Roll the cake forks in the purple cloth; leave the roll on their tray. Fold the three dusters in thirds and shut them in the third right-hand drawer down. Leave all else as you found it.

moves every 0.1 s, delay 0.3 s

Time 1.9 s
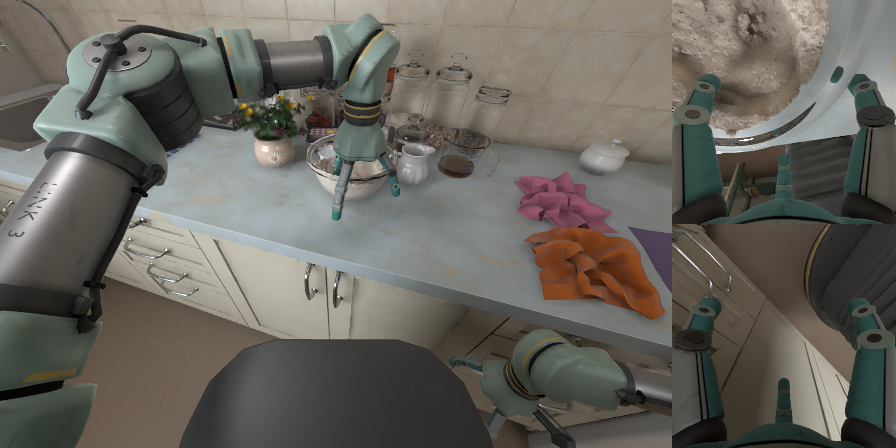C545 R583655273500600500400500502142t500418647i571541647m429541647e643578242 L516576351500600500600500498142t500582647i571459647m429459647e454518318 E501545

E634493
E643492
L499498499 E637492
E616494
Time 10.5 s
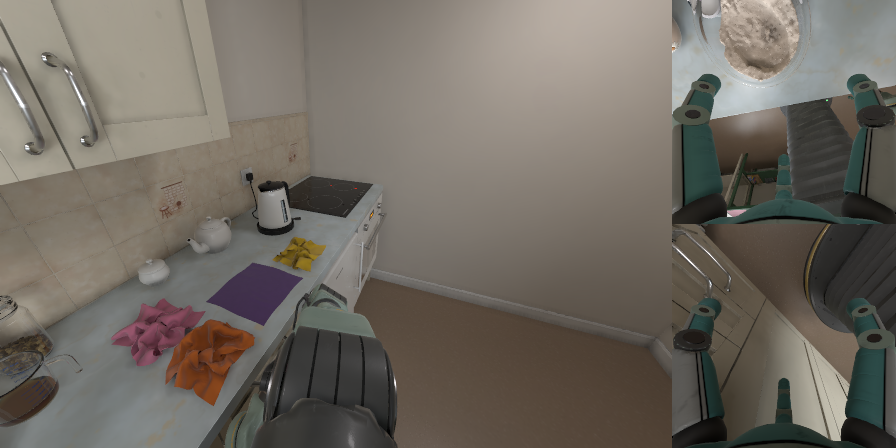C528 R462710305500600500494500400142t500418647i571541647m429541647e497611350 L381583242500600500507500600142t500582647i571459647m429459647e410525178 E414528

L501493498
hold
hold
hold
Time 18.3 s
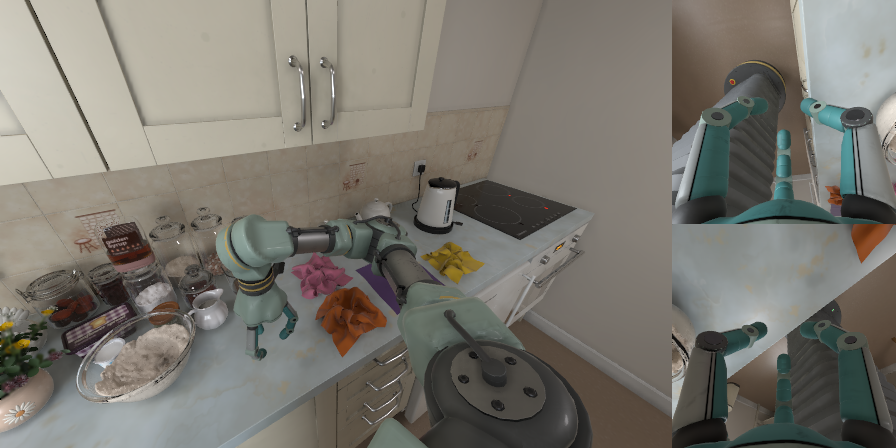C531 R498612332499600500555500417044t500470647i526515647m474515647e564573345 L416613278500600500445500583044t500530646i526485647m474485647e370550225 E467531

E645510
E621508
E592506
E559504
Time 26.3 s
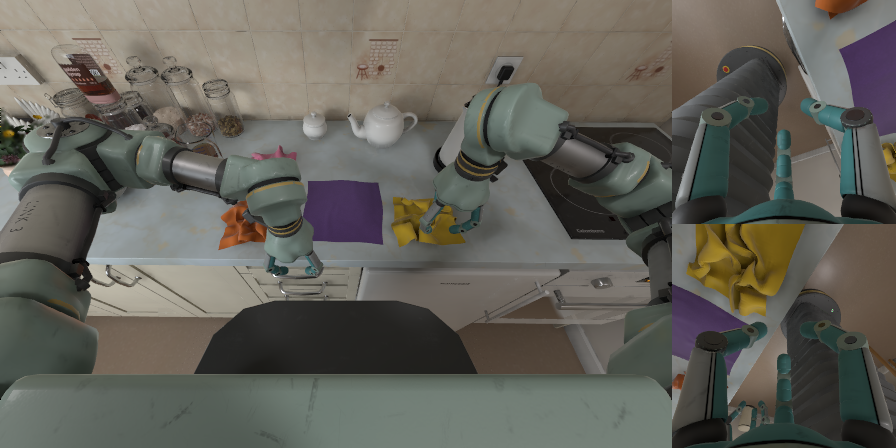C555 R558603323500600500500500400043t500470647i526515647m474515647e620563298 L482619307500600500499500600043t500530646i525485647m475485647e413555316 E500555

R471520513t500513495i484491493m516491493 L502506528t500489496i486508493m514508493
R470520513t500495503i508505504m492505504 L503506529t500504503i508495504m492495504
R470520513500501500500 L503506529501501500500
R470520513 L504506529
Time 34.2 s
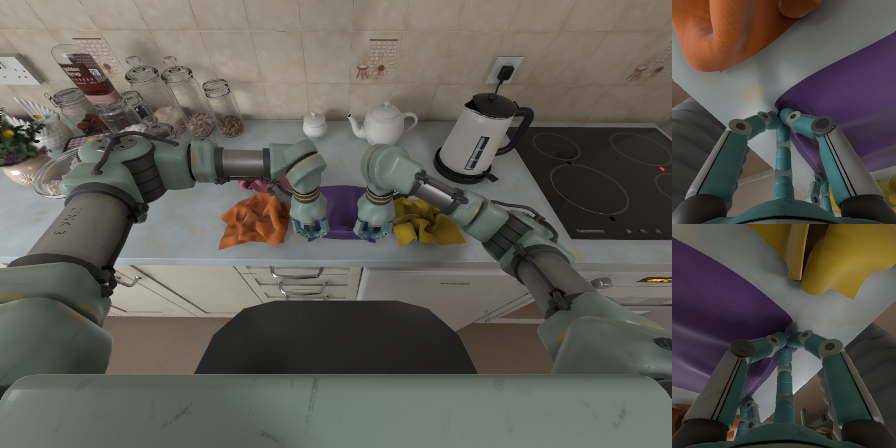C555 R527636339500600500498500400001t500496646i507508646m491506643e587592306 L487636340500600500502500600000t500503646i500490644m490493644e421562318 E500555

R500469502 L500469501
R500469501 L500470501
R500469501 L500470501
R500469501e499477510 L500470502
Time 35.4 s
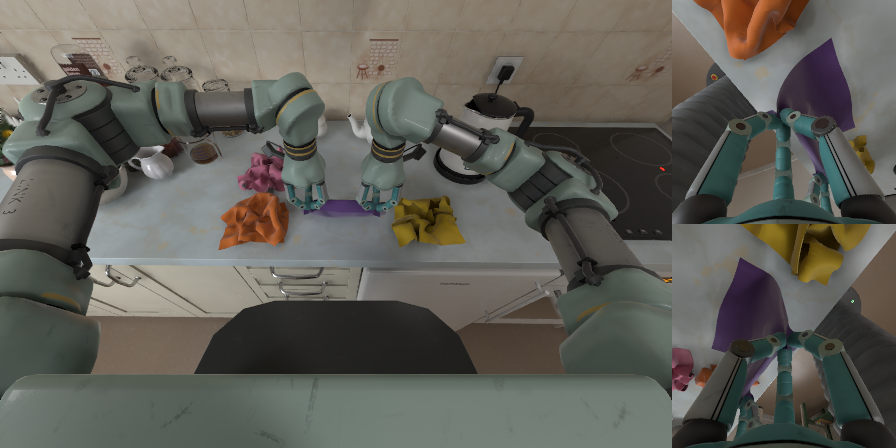C555 R527606342500600500498500400001t500496646i507508646m491506643e590565317 L487606343500600500502500600000t500503646i500490644m490493644e420542320 E500555

R500470494 L500470493
R499470492 L499470491
R499470490 L499471491
R499470490e502469501 L499471491
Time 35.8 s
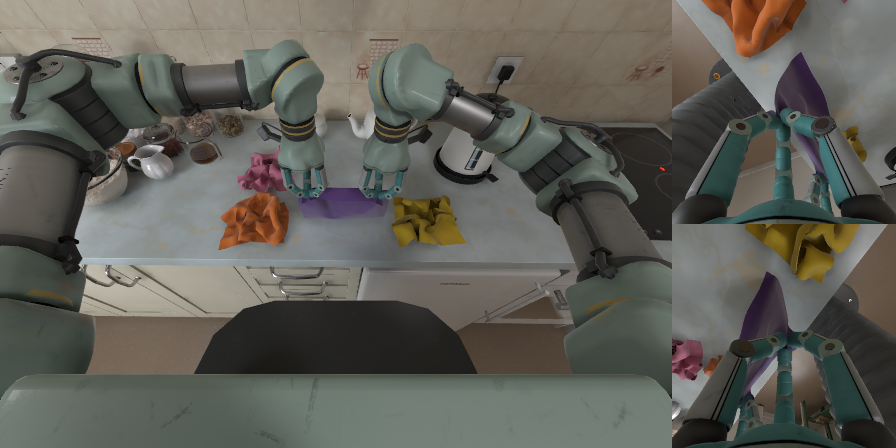C555 R527597341500600500498500400001t500496646i507508646m491506643e590556318 L487597342500600500502500600000t500503646i500490644m490493644e420535319 E500555

R500471491e502468500 L500471491e501489498
R500471491 L500471490e501484497
R500471491 L500471490
R500470490 L500470490
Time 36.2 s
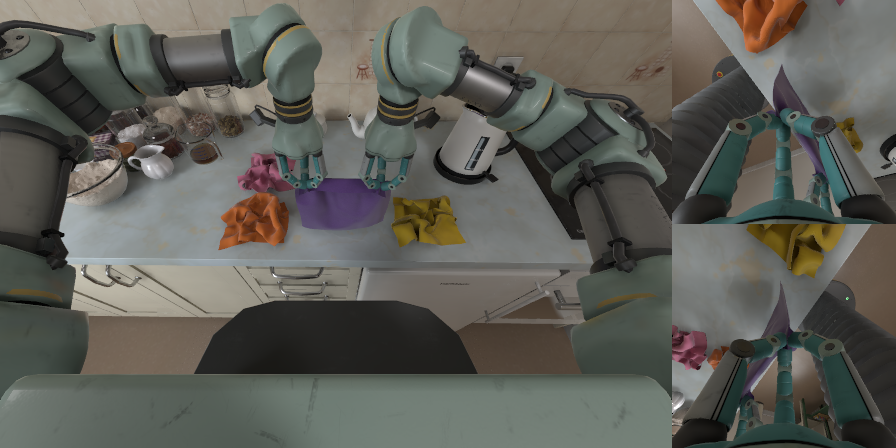C555 R527587339500600500498500400001t500496646i507508646m491506643e591545318 L487587340500600500502500600000t500503646i500490644m490493644e420529318 E500555

R500473491 L500473491
R500478492 L500479493
R500485495 L499486495
hold
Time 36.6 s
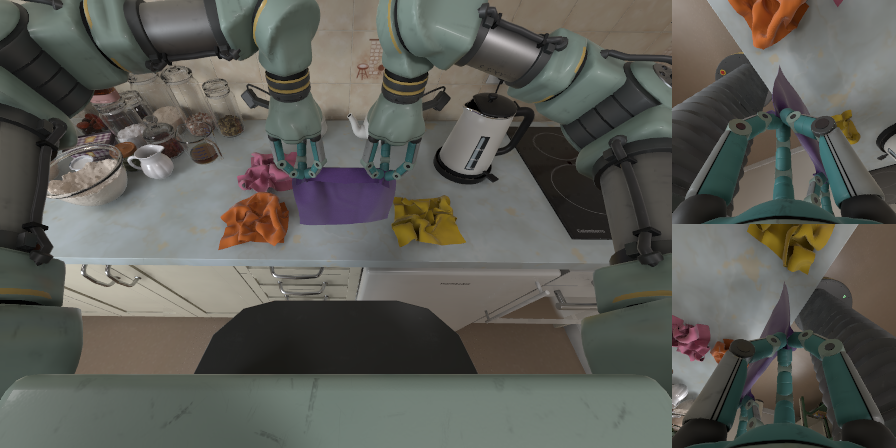C555 R527577336500600500498500400001t500496646i507508646m491506643e592535317 L487577337500600500502500600000t500503646i500490644m490493644e420523316 E500555

hold
L500499499
hold
hold
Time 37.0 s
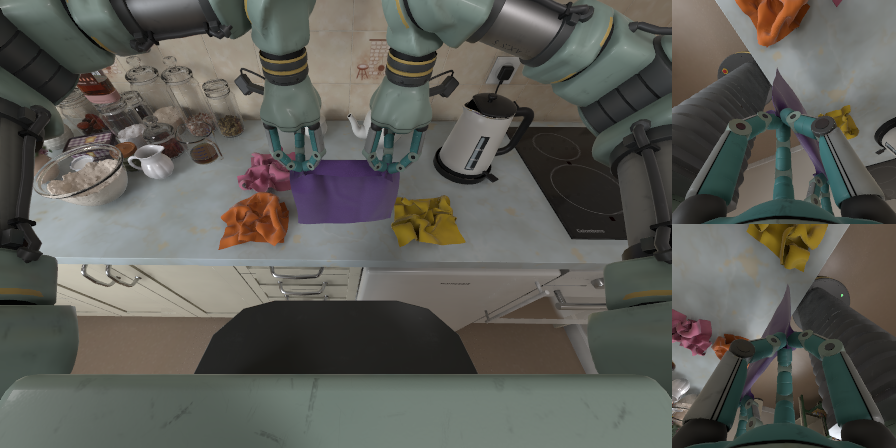C555 R527572335500600500498500400001t500496646i507508646m491506643e592532317 L486573336500600500502500600000t500503646i500490644m490493644e420520316 E500555

hold
L500499498
hold
hold
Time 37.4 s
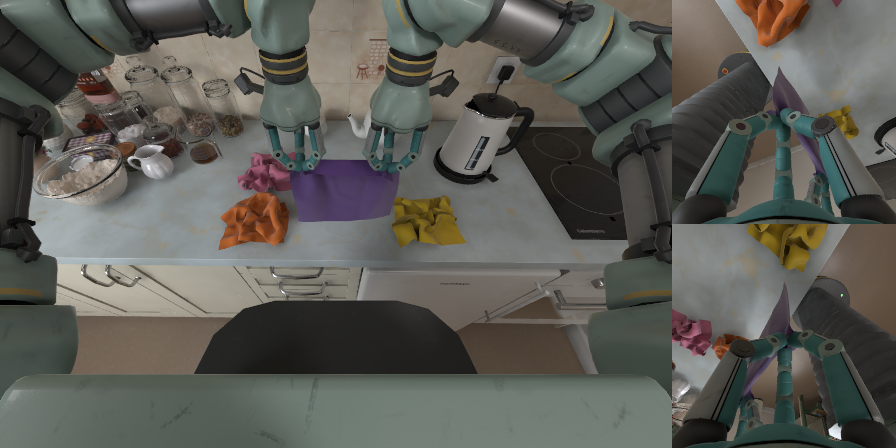C555 R527573335500600500498500400001t500496646i507508646m491506643e592532317 L487573336500600500502500600000t500503646i500490644m490493644e420520316 E500555

L500499498
hold
B500502500
B500506500
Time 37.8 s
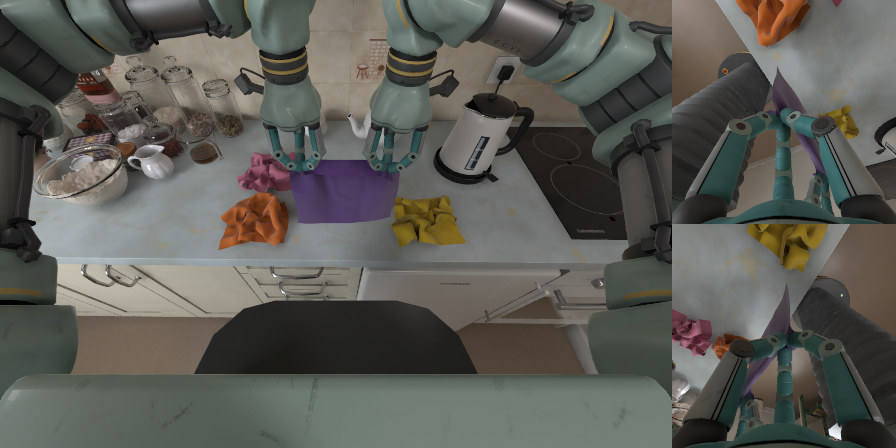C555 R527572335500600500498500400001t500496646i507508646m491506643e592532317 L487573336500600500502500600000t500503646i500490644m490493644e420520316 E500555

B500510500
B500514500
B501518500
B501522499
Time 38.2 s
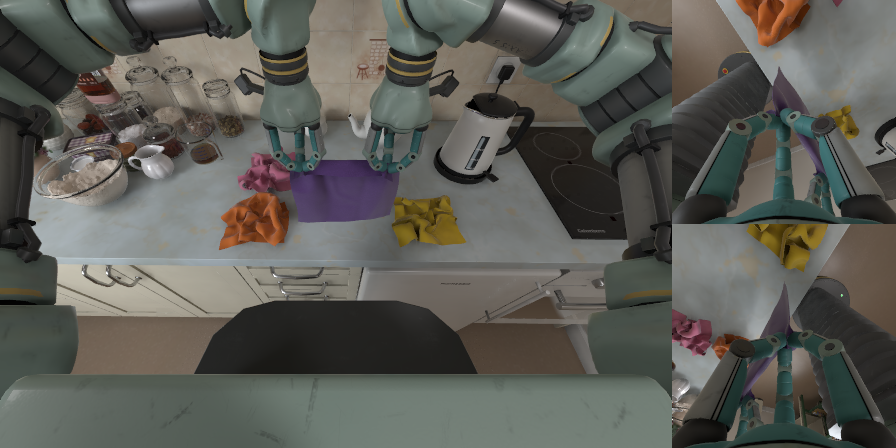C555 R526573335500600500498500400001t500496646i507508646m491506643e590532317 L486573335500600500502500600000t500503646i500490644m490493644e418520316 E500555

B501526499
B500530499
L499499498 B500534500
L498499498 B501537500
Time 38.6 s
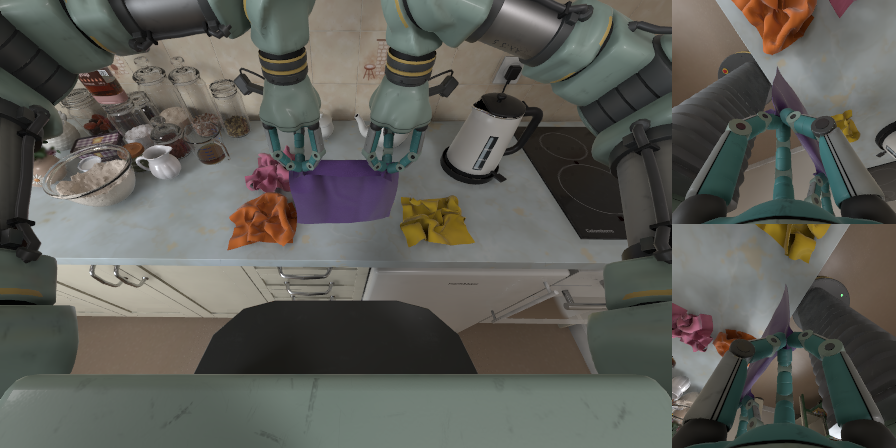C555 R526573335500600500498500400001t500496646i507508646m491506643e590532317 L486573335500600500502500600000t500503646i500490644m490493644e418520316 E500555

B501541500
B501545499
B501548499
B502551499
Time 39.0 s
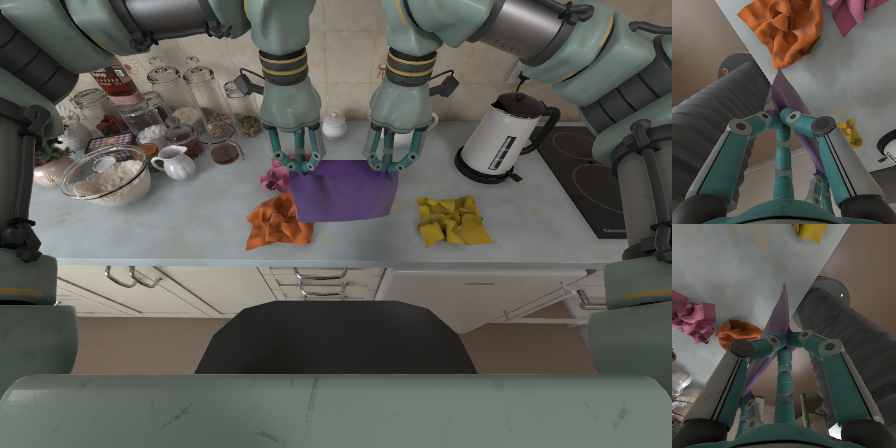C555 R526572335500600500498500400001t500496646i507508646m491506643e591532317 L486573335500600500502500600000t500503646i500490644m490493644e419521316 E500555

B501554499
B501557499
B501559499
B502562499
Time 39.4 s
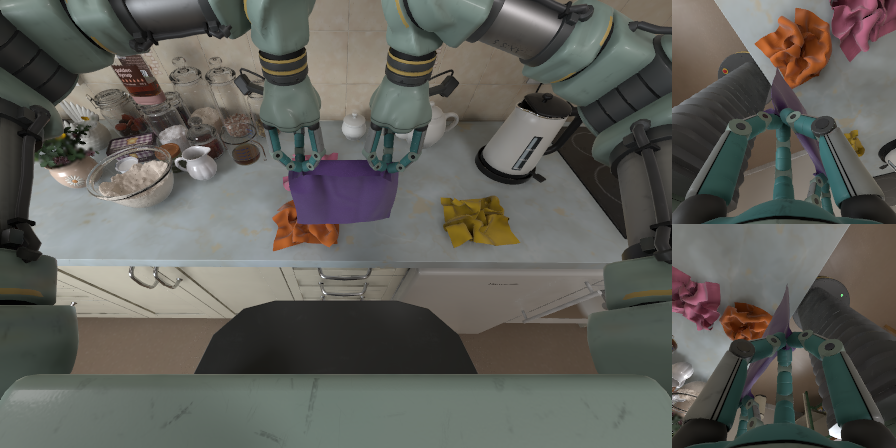C555 R527573335500600500498500400001t500496646i507508646m491506643e591532317 L486573335500600500502500600000t500503646i500490644m490493644e419521316 E500555

B502564499
B501567499
B501569499
B501571499
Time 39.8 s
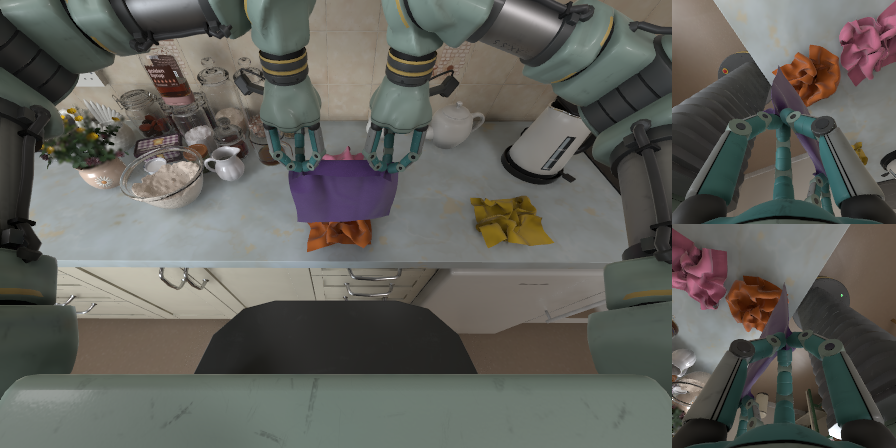C555 R527573335500600500498500400001t500496646i507508646m491506643e588532317 L486573335500600500502500600000t500503646i500490644m490493644e416521316 E500555

B502572499
B502573499
B502575498
B502576498
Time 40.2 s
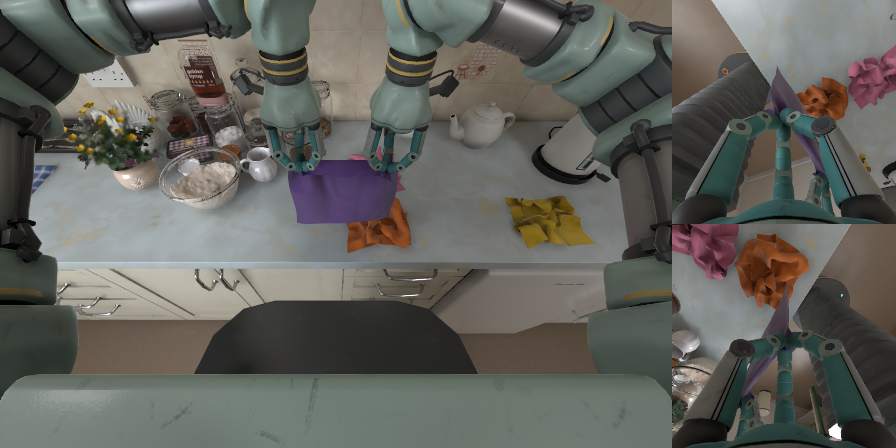C555 R527573335500600500498500400001t500496646i507508646m491506643e588532317 L486573335500600500502500600000t500503646i500490644m490493644e416521316 E500555

B502577498
B502577499
B501577499
B501577499
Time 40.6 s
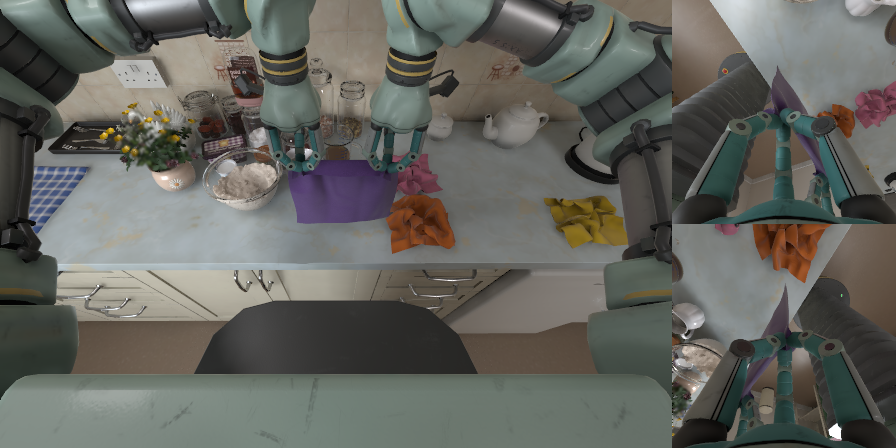C555 R527573335500600500498500400001t500496646i507508646m491506643e592532317 L486573335500600500502500600000t500503646i500490644m490493644e419520316 E500555

B502577499
B502577499
B502577499
B502576499
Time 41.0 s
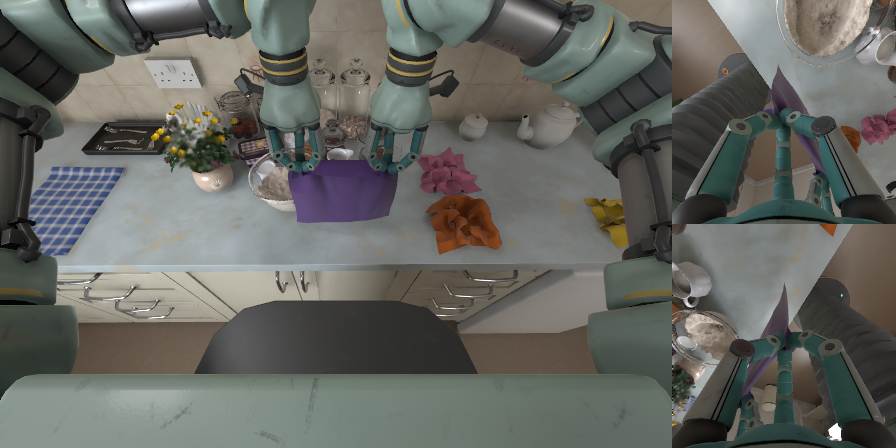C555 R527573335500600500498500400001t500496646i507508646m491506643e588532317 L487573335500600500502500600000t500503646i500490644m490493644e416520316 E500555

B502575499
B501573498
B501572498
B501570499
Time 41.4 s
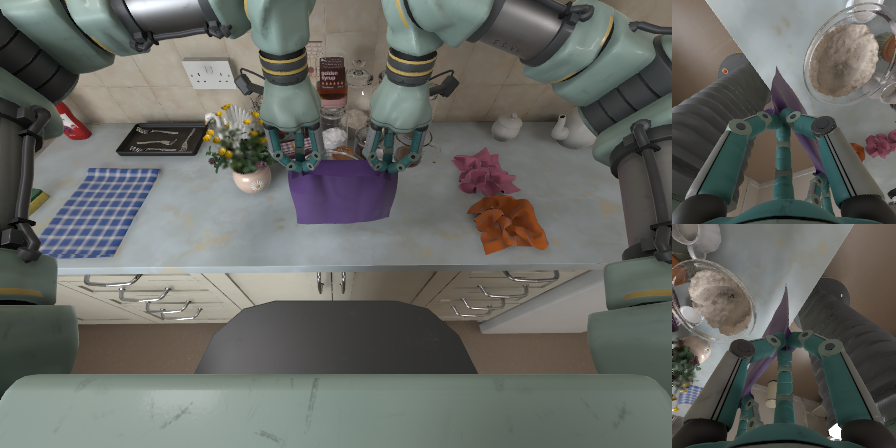C555 R527573335500600500498500400001t500496646i507508646m491506643e592532317 L487573335500600500502500600000t500503646i500490644m490493644e420521316 E500555

B502569499
B502567499
B502565499
B501562499
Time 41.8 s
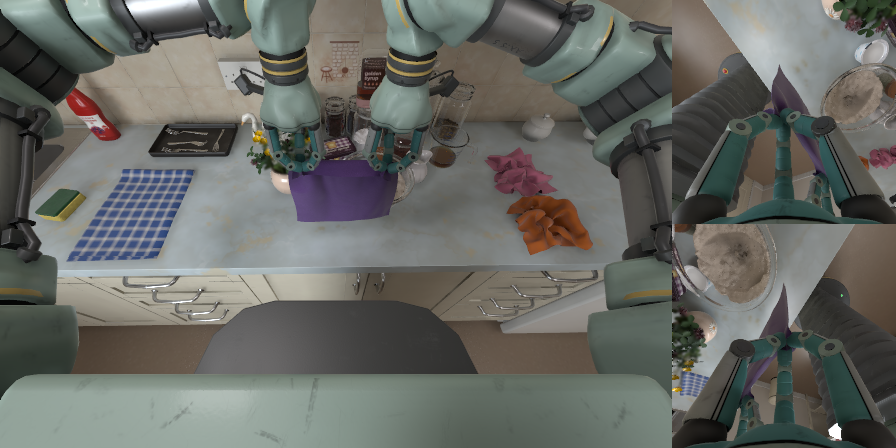C555 R527572335500600500498500400001t500496646i507508646m491506643e592532317 L487573335500600500502500600000t500503646i500490644m490493644e420521316 E500555

B501559499
B501557499
B501554499
B501551499
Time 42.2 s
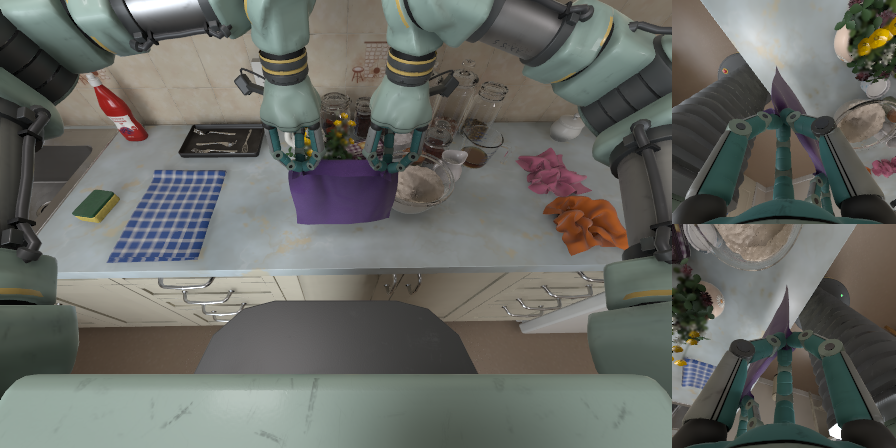C555 R527573335500600500498500400001t500496646i507508646m491506643e593532317 L487573335500600500502500600000t500503646i500490644m490493644e420520315 E500555

B501547499
R501499499 B501544499
B501541499
B501538500
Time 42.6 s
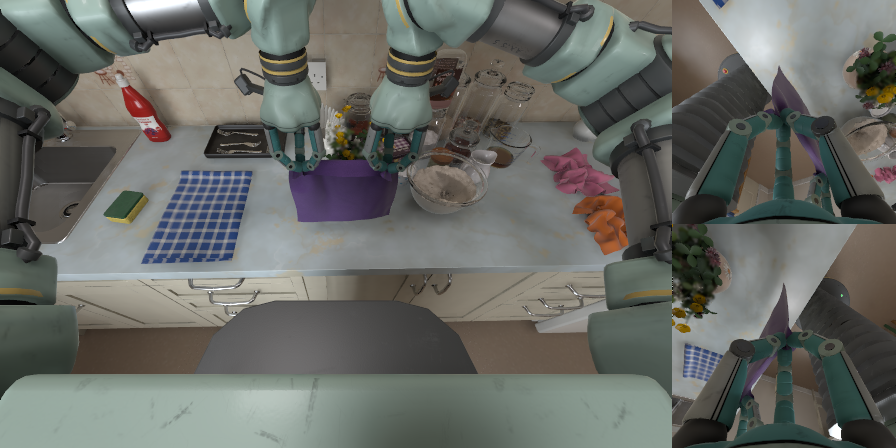C555 R527572335500600500498500400001t500496646i507508646m491506643e590532317 L487573335500600500502500600000t500503646i500490644m490493644e418521316 E500555

B501534500
B501529500
B501525499
B500522499
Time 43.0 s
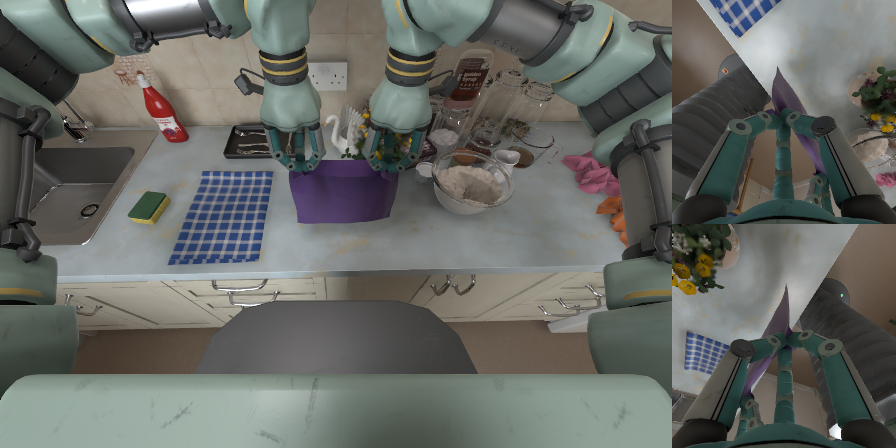C555 R527572335500600500498500400001t500496646i507508646m491506643e591532317 L487573335500600500502500600000t500503646i500490644m490493644e418521316 E500555

B500519499
B500514500
B500510500
B500506500
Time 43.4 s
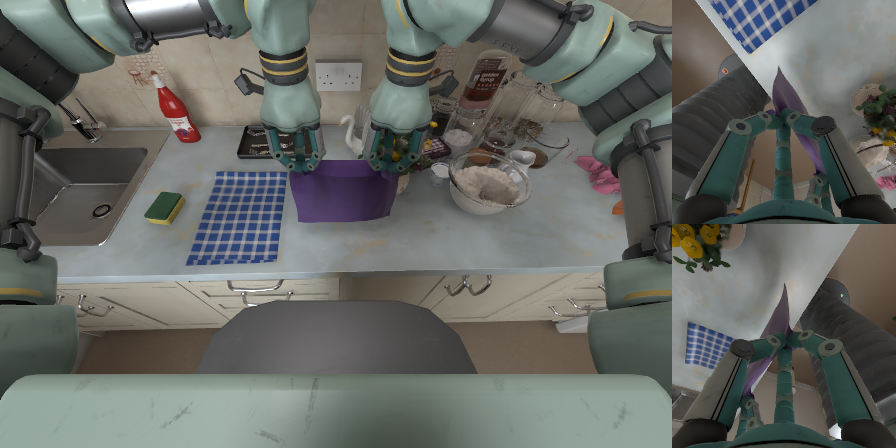C555 R527573335500600500498500400001t500496646i507508646m491506643e591532317 L487573335500600500502500600000t500503646i500490644m490493644e419520316 E500555

hold
hold
hold
hold
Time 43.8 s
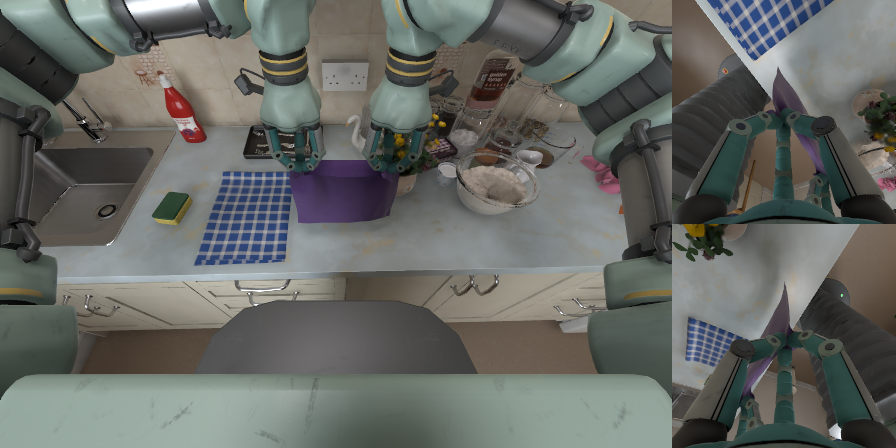C555 R527572335500600500498500400001t500496646i507508646m491506643e592532317 L487573335500600500502500600000t500503646i500490644m490493644e420520316 E500555

hold
hold
R497500503502500500500 L497500503502500500500
R496501508504500500500 L496501508504500500500
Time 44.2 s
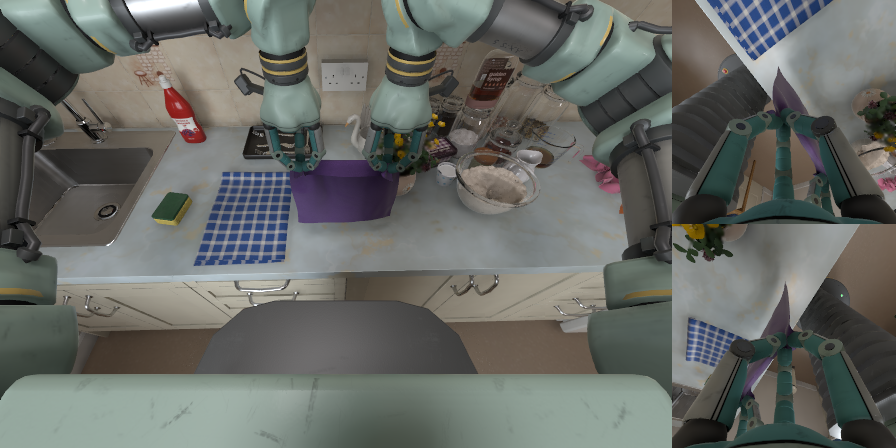C555 R526573335500600500498500400001t500496646i507508646m491506643e591532317 L486573335500600500502500600000t500503646i500490644m490493644e419520316 E500555

R494503515506499500500 L493503514507499500500
R492503519508499500500 L492504519508499500500
R491504522509499500500 L490504522510499500500
R490504523510499500500 L490504523510500499500
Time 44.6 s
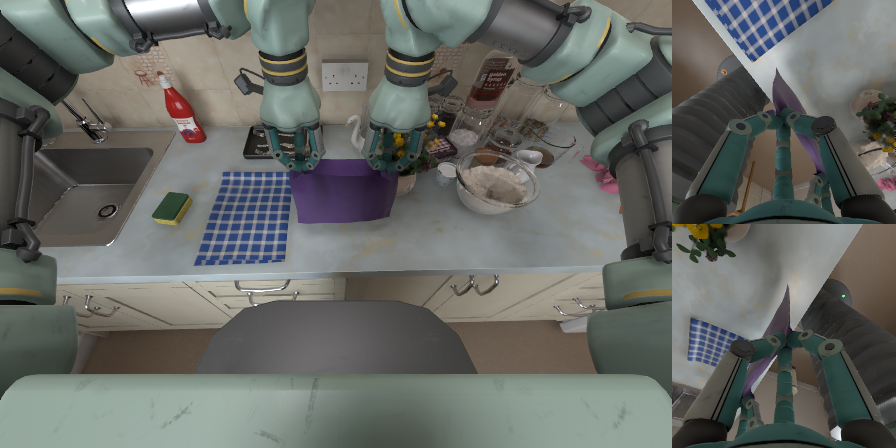C555 R526573337500600504498504400001t500496646i507508646m491506643e591533318 L486573338500600504501496600000t500503646i500490644m490493644e419521315 E500555

R490505523510499500500 L489504523511499499500
R490505523511499500500 L490505523511499500500
R491505524511499500500 L491505523510499500500
R492505524510500500500 L492506523510500500500
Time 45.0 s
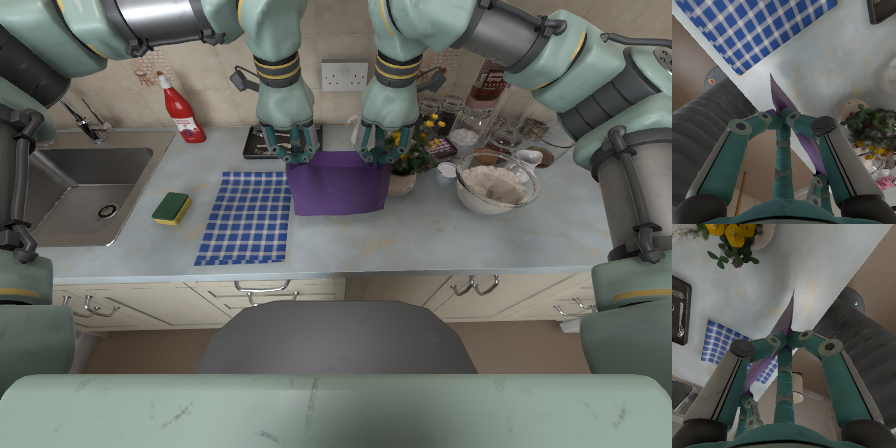C555 R522575346500599514500514401001t500496646i507508646m491506643e587537319 L482575347501599515500485599001t500503646i500490644m490493644e416522315 E500555

R495506524509500500500e487523505 L495506524509500500500
R497507524508500500500e488525504 L497507524508500500500e501506502
R500508524508500500500e490527503 L500508524507500500500e505511505
R501508524508500500500 L501509524507500500500
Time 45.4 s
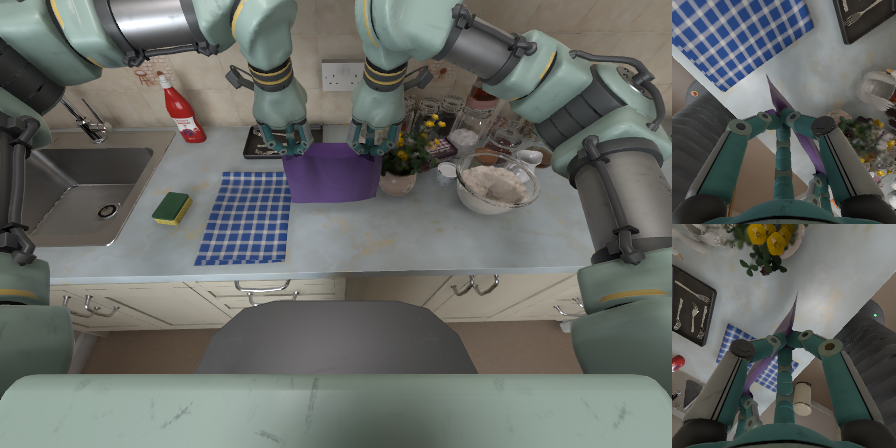C555 R520577354500597525500525403001t500496646i507508646m491506643e583543321 L479577354500597525500475597001t500503646i500490644m490493644e414524314 E500555

R501508524507500500500 L501509524508500500500
R500509524507500500500 L500508524508500500500
R500508524507500500500 L500508524507500500500
R500508523508500500500 L500508523507500500500
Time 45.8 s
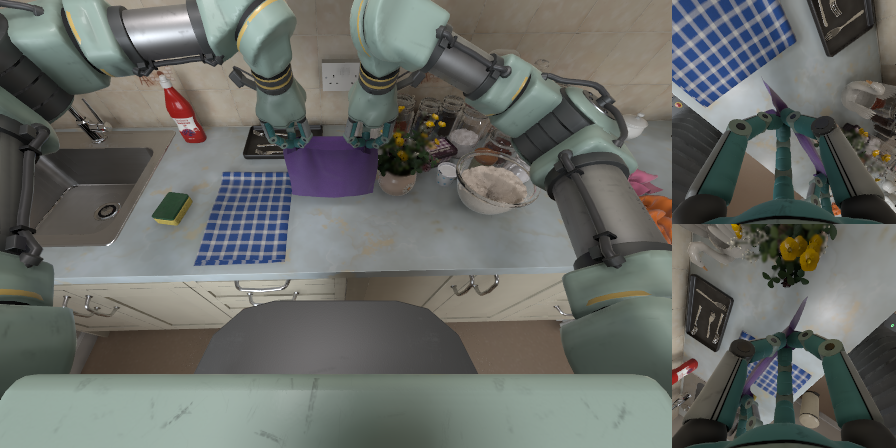C555 R519580363500594533500533406001t500496646i507508646m491506643e581551322 L479581364500594533500467594001t500503646i500490644m490493644e415527315 E500555

R500510518507500500500 L500511517506500500500
R500514511505500500500 L500515508505500500500
R500518501e496526496 L500519498
R500521493 L500521490501500500500
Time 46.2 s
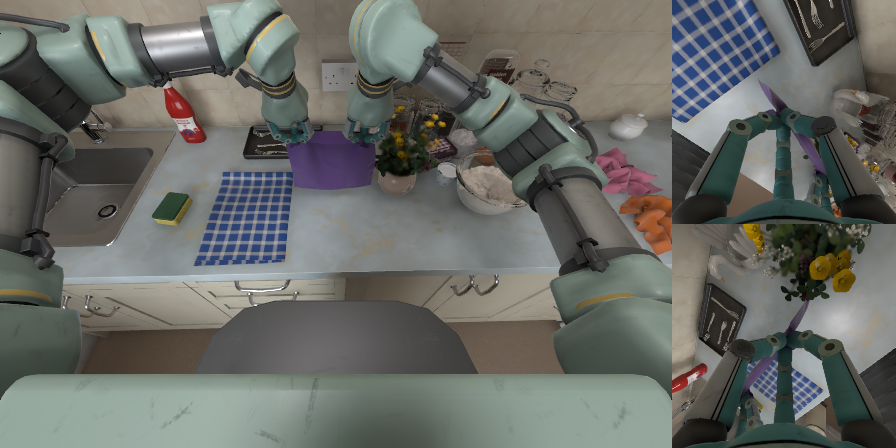C555 R519584372500591541500541409001t500496646i507508646m491506643e578558322 L479584373500591541500459591001t500503646i500490644m490493645e416531317 E500555

R500521485500500500500 L500521484499500500500
R501519481498500500500 L500519481497500500500
R501518479497500500500 L501518479496500500500
R501518478496500500500 L501517479496500500500
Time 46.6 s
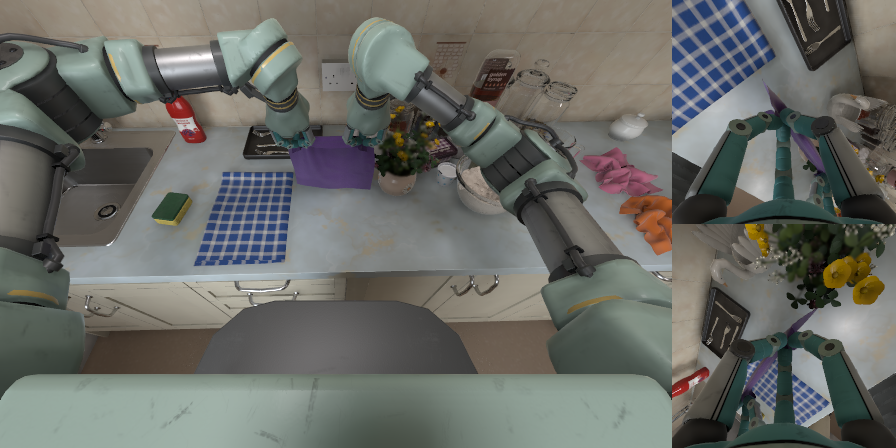C555 R519590373500590543500543410001t500496646i507508646m491506643e578566320 L479591372500590544500456590001t500503646i500490644m490493645e415535317 E500555

R500518478496500500500 L501517479496500500500
R500517478496500500500 L500518479496500500500
R500517478495500500500 L500518479496500500500
R500517478495500500500 L500518478495500500500
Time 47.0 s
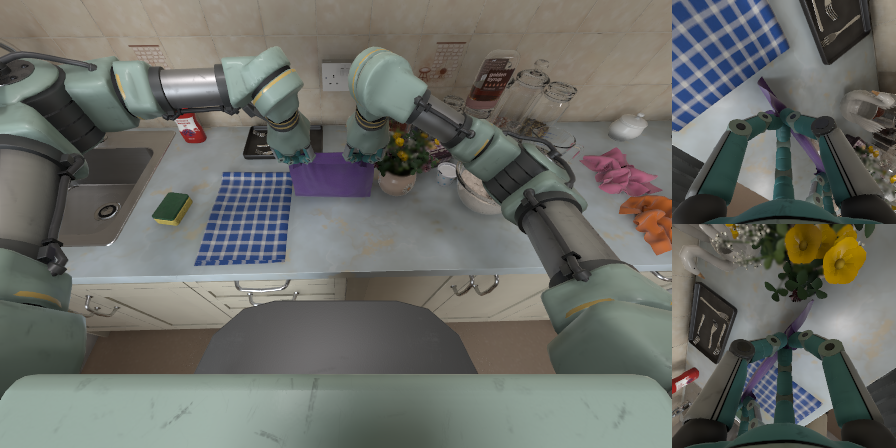C555 R519597367500592540500540408001t500496646i507508646m491506643e581569319 L479598366500592540500460592001t500503646i500490644m490493645e413539317 E500555

R500517478495500500500 L500517478495500500500
R500518478495500500500e503514495 L500517478495500500500
R500517479495500500500 L500517479495500500500
R500518479494500500500 L500518479495500500500
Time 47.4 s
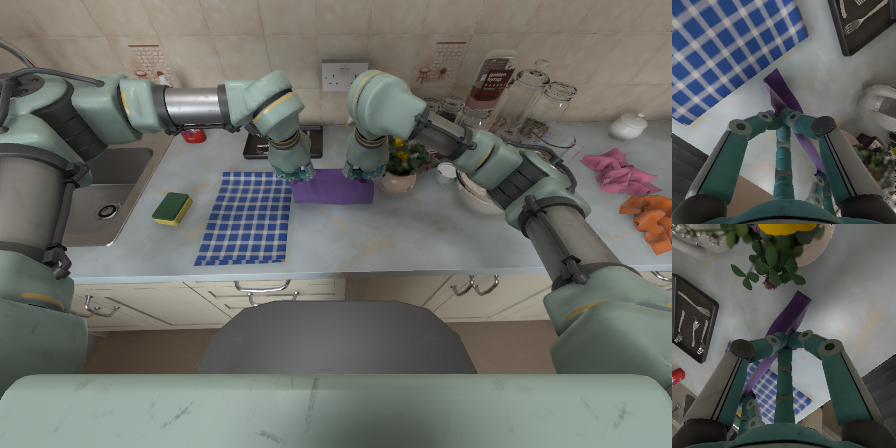C555 R519604359500594535500535406001t500496646i507508646m491506643e583571317 L479604359500594535500465594001t500503646i499490644m490493645e412542316 E500555

R501517479494500500500 L500517479494500500500
R501517478495500500500 L500517478495500500500
R500517478495500500500 L500517478495500500500
R500518478495500500500 L501517478495500500500
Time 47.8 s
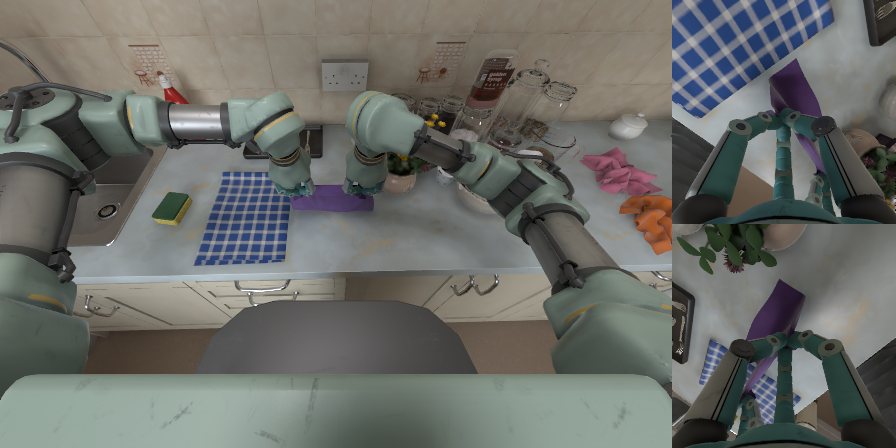C555 R519610352500596529500529404001t500496646i507508646m491506643e584574316 L479611352500596529499471596001t500503646i499490644m490494644e411546316 E500555

R500517479494500500500 L500518479494500500500
R500518479494500500500 L500518479494500500500
R500518479494500500500e500515494 L500518480494500500500
R500518479494500500500e500516493 L500518480494500500500
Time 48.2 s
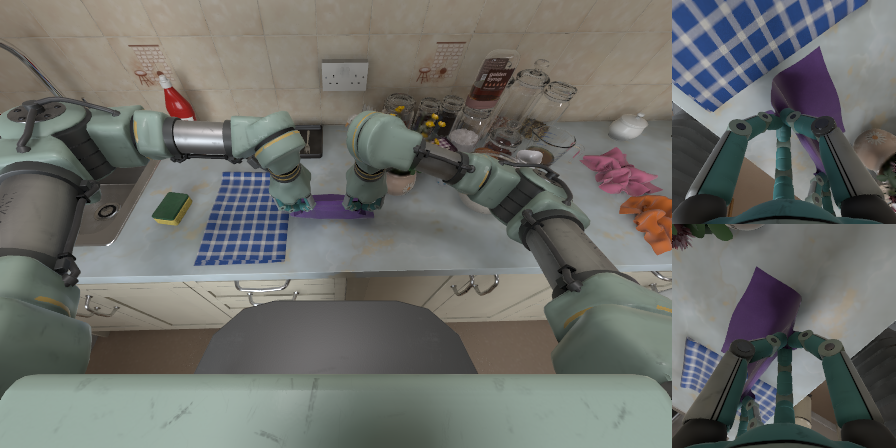C555 R519617345500597523500523403001t500496646i507508646m491506643e585578315 L479617344500597523499477597000t500503646i499490643m490494644e411551316 E500555

R501518479494500500500 L500518480494500500500
R501518480493500500500 L500518479493500500500
R500518479493500500500 L501518479493500500500
R500518479493500500500 L501518479493500500500
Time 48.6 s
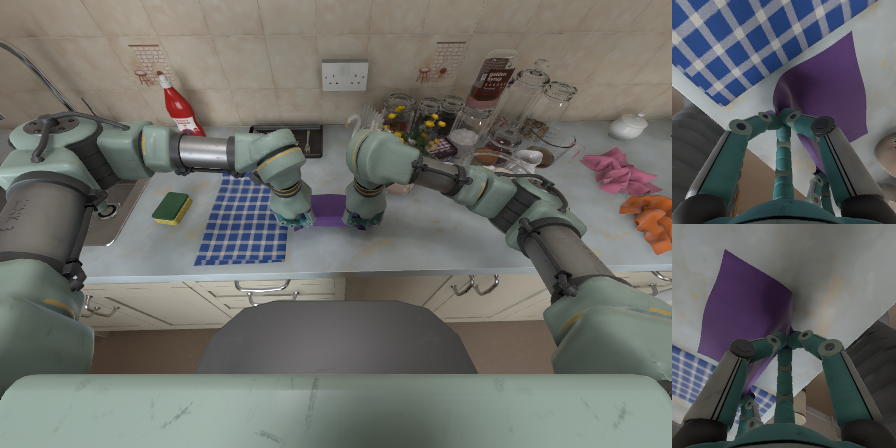C555 R519624338500599516500516401001t500496646i507508646m491506643e586582312 L479624337500599516499484599000t500503646i499491643m490494644e411555315 E500555

R500518479493500500500 L501517479493500500500
R500517479493500500500 L500516479493500500500
R500513481494500500500 L500513482494500500500
R500509485495500500500 L500510485495500500500
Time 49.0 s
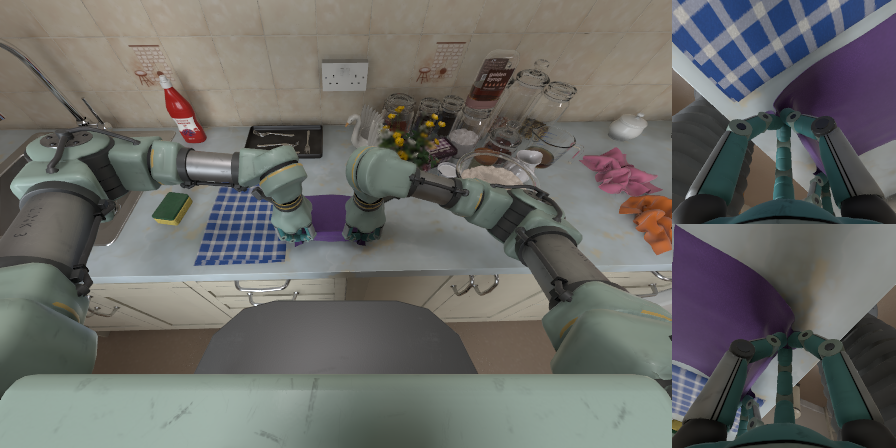C555 R519632330500600507500507400001t500496646i507508646m491507643e586586310 L479632329500600507499493600000t500503646i499491643m490494644e411560315 E500555

R500505491 L500505491
R500502495 L500502495
hold
hold
